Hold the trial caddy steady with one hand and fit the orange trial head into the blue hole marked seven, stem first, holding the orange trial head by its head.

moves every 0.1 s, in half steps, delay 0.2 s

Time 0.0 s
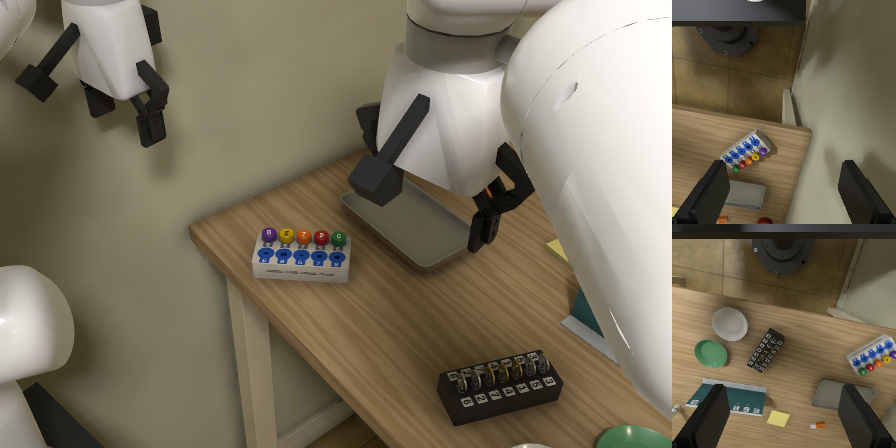C539 R524594364500600500424500565089e533553261 L441606420500600500424500565089e430564318

hold
R501506507499504502500 L506504501500504500500
R500514516494508506500 L515508506503508499500
R503530536486518513500 L532520513503516499500
R504546555479530520500 L550530521504526497500
R504564578474542529500 L571544529503540495500
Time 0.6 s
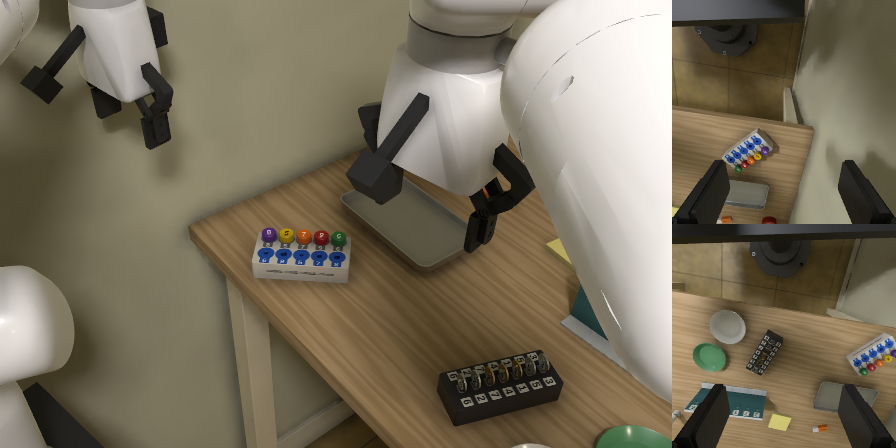C539 R524597368496600496428500570089e534555267 L445607422501600501428500569089e429564318

R504576592472550537500 L587550533505548491500
R503584605475556545500 L598558537506554490500
R505588606478556547500 L600560538506554490500
R504582608485556551500 L602560539506556490500
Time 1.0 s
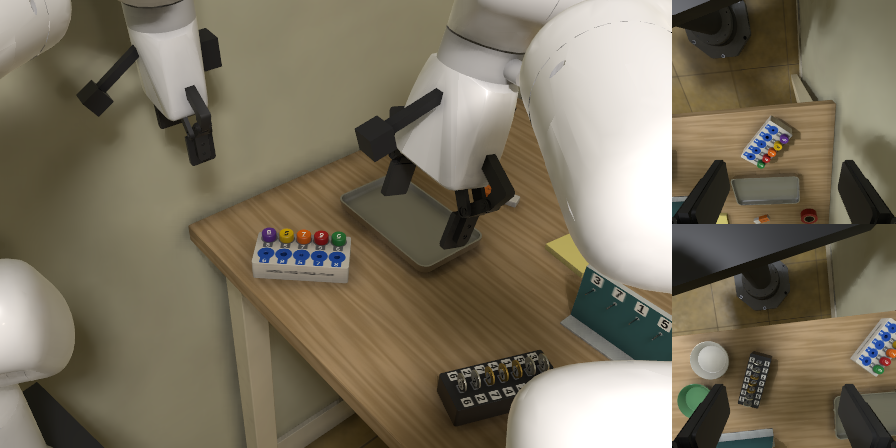C539 R524612386467593484456500590089e539568292 L462618428506600502454501589089e425559325

R501582608488556553500 L600560538504554489500
R503582609496556553500 L593562534504550489500
R503582609500556553500 L584570531503544490500
R497582599505552549500 L561574523502532492500
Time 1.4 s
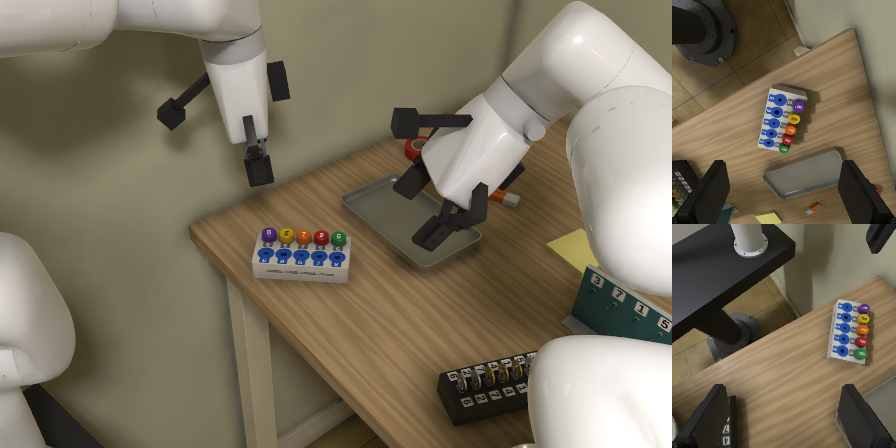C539 R525629408433574496495500600089e549585307 L482631436514599500491501600089e421553344

R488584587507544541500 L534574512503518495500
R471582564508530527500 L511562504
R463578541505518512500 L504544500502502497500
R462562522504508505500 L500522500
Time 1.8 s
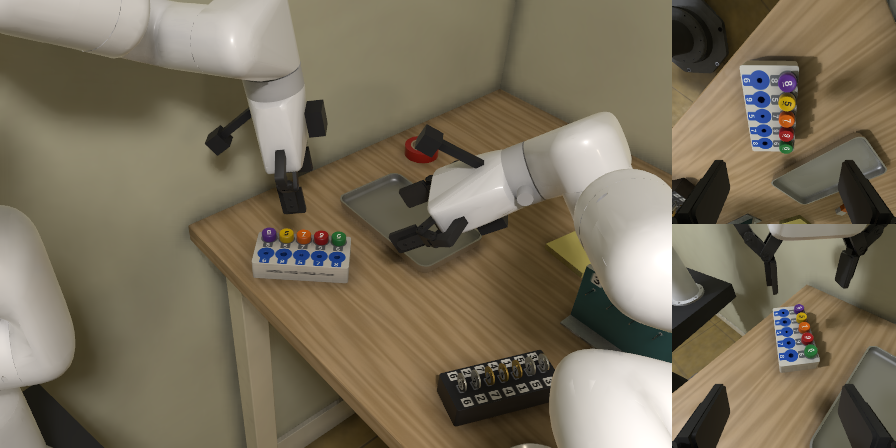C539 R523647426417552520524501597089e553594311 L491645439517599498507501600089e418553360

R468542512 L499510502
R484522505
hold
hold
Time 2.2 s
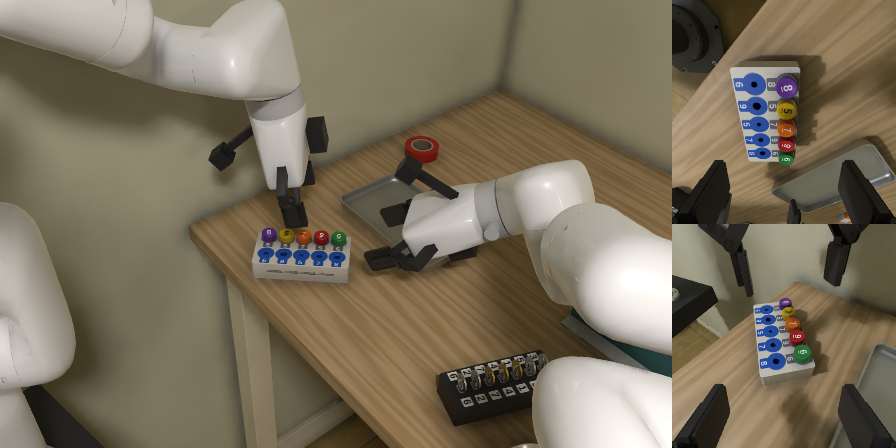C539 R517656429417550524527500596089e552598313 L491648439518598499507500600089e418553361

hold
R494506503 L500506500500500500460
R487514507 L500512500500500500460
R473528508 L500518500499500502460
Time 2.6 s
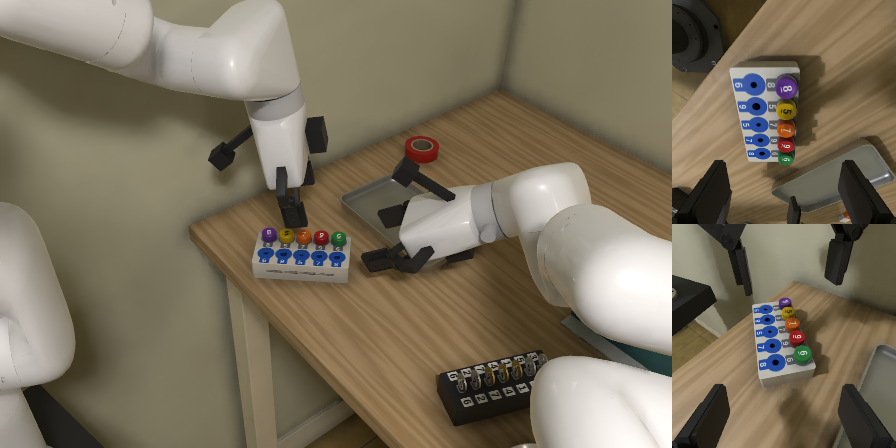C539 R517657430417550524528499596089e551598313 L491649439518598499507500600089e418553361

R466536511 L499518502500500500460
R460538514 L501518503500500500475
R461534512500502500500 L499518502
R472524509 L502518501
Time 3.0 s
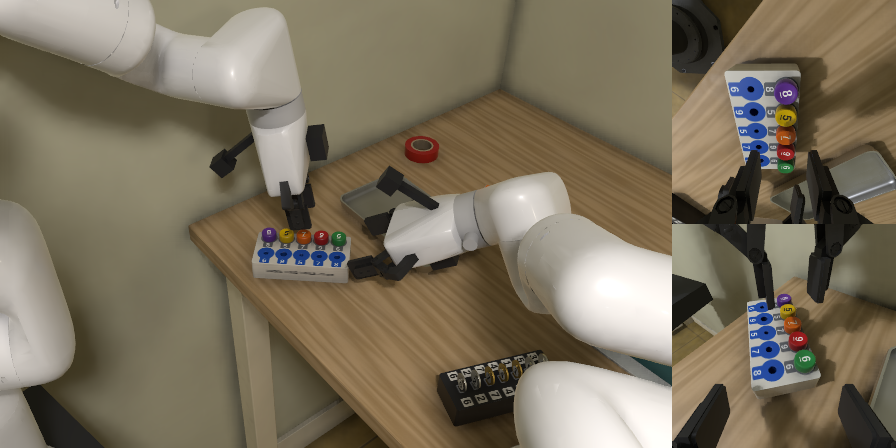C539 R510664432417550524527500596089e549603316 L491653439518598498507500600036e417553364

R479516504 L500520500
R493508505 L499518502
L500514500
L502508501
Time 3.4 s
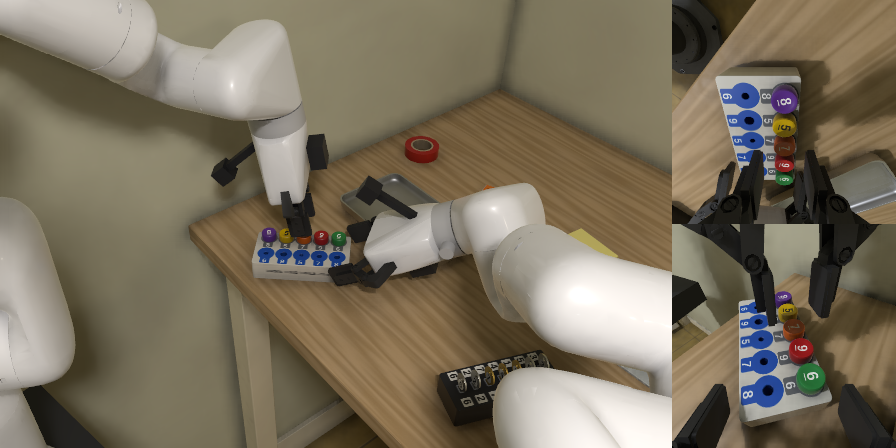C539 R506667433417550525528500596089e547606317 L491656440518598498507500600036e417554367

hold
L500500500
R500500500500500500467
hold
hold
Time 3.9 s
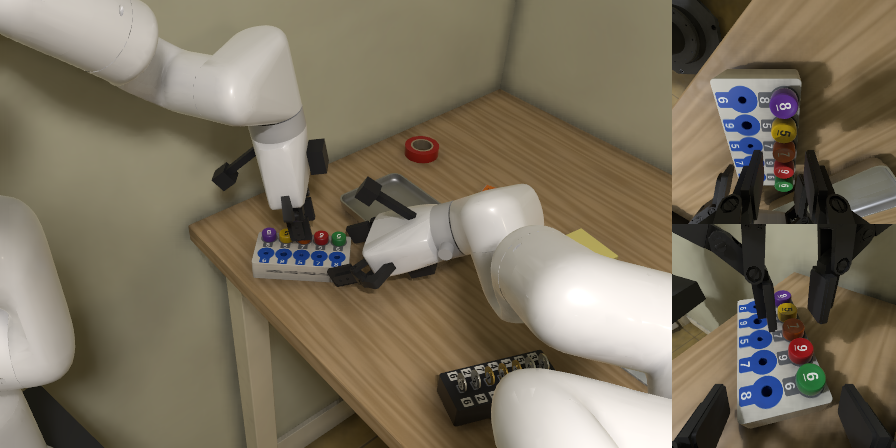C539 R506667433417550525528500596089e547606317 L491657440518598499507500600036e416554368

hold
hold
hold
L500506500500500500496
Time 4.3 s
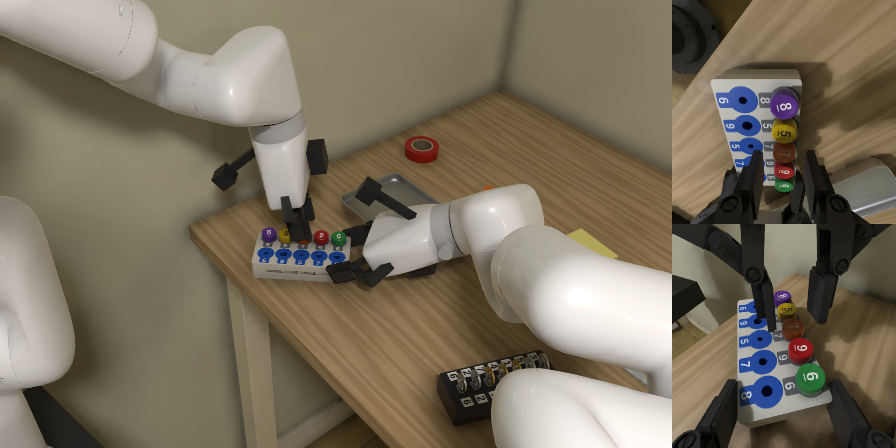C539 R505667433417550525528500596074e547606317 L491657440518598499507500600036e416554368

L500512500
L500518500
L502514501
L500510500
hold
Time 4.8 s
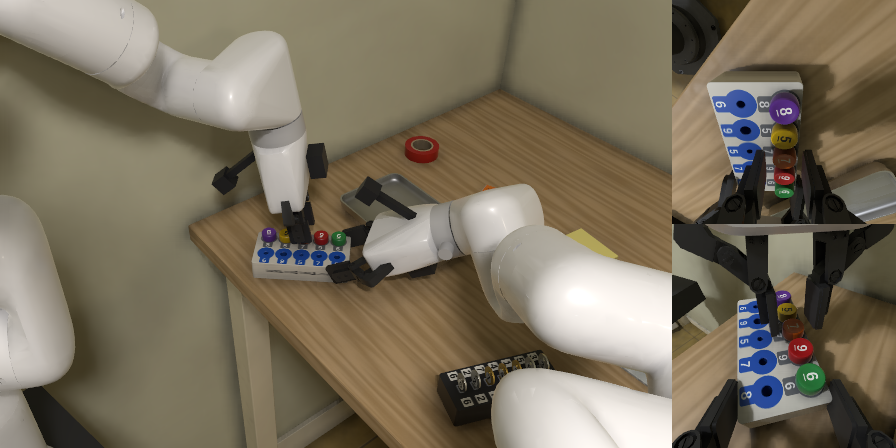C539 R506667433417550525528500596074e547606317 L491660440518598499507500600032e416554371

hold
L500500500500500500477
hold
hold
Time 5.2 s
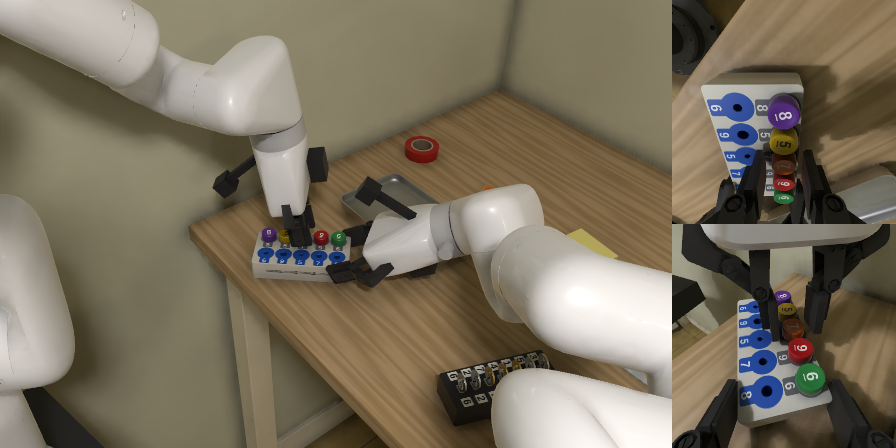C539 R506667433417550525528500596074e547606317 L491661440518598498507500600032e416554371

hold
hold
hold
L500490500
L500476500
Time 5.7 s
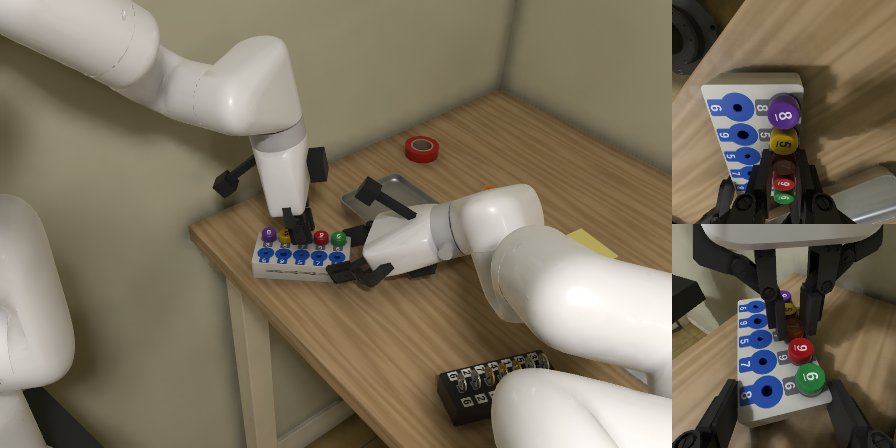C539 R506667433417550525528500596074e547606317 L491661440518598499507500600021e416554371

L501462498
L504456497
L512458484
L520470468
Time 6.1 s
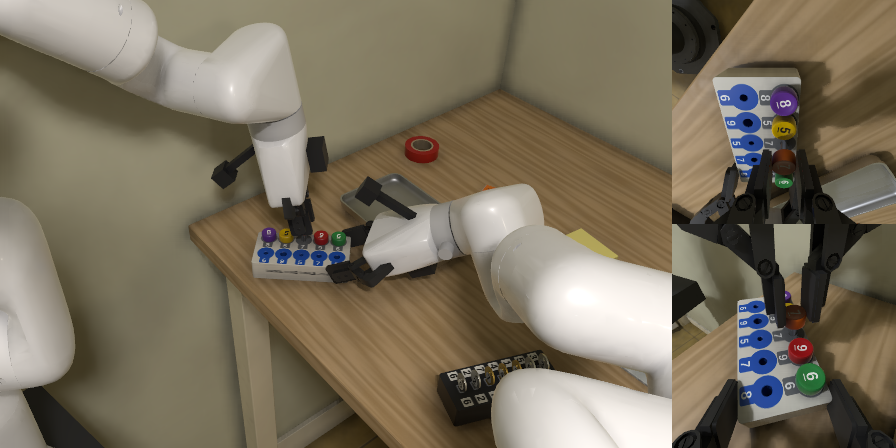C539 R505667433417550525528500596074e547606317 L491654440518598499507500600021e417553365

L528488458
L527506460
L516518475
L507520488
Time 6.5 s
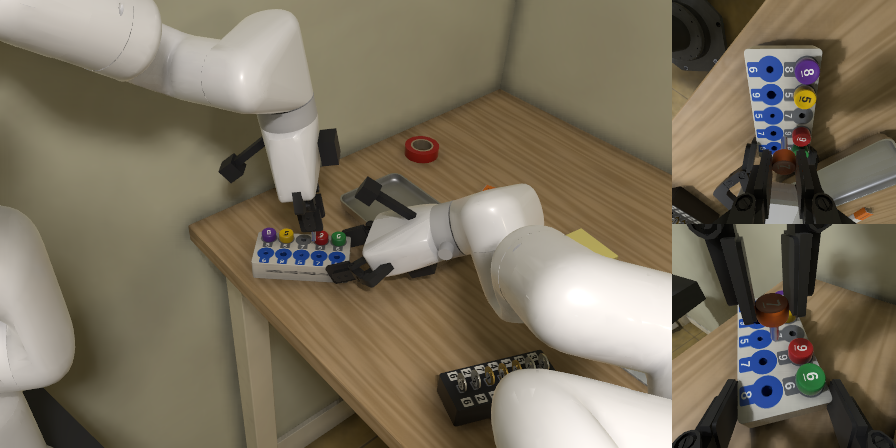C539 R505667433417550525528500596073e547606317 L496651432518598499507500600021e418553360

L498514499
hold
hold
hold
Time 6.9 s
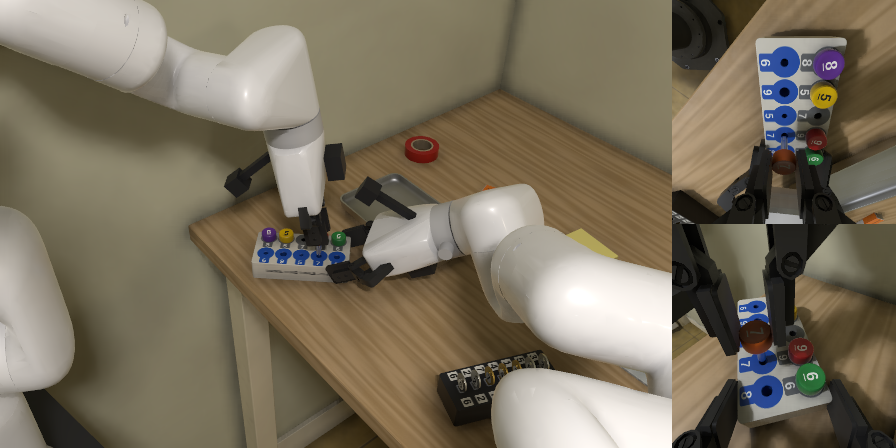C539 R505667433417550525528500596073e547606317 L497653431518598499507500600021e418553361

L500504500
L500508500
L500512500
L500512500
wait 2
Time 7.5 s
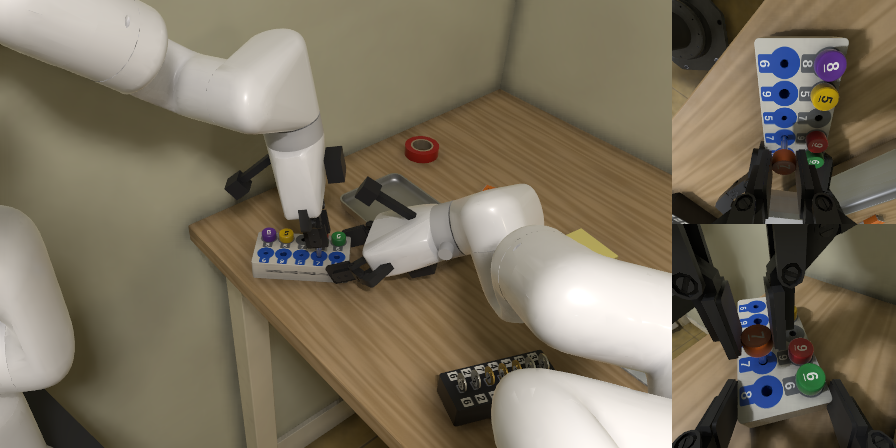C539 R505667433417550525528500596073e547606317 L497655431518598498507500600021e418553362

hold
L500508500
L500516500
L500522500
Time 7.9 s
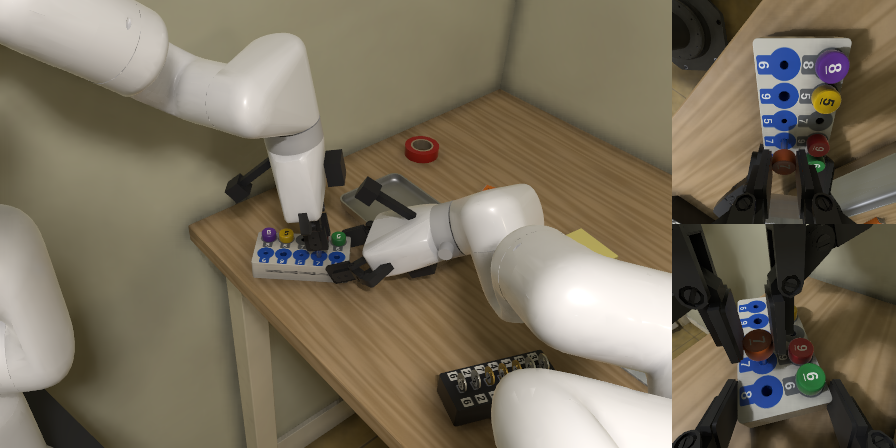C539 R505667433417550525528500596073e547606317 L497656431518598499507500600021e418553363

L500522500
L500518500
L500512500
L500506500
